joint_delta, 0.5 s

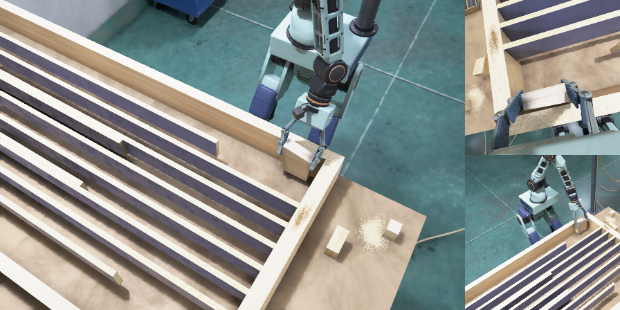R joints -8 26 26 144 66 -25 141, 387 151 125, 43 0 -91, 0 -100 0, 91. Torso joints 342. Camera 1056 359 1146, -47 -30 -83, -52 85 -2

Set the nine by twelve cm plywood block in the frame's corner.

R509567516502417446576487
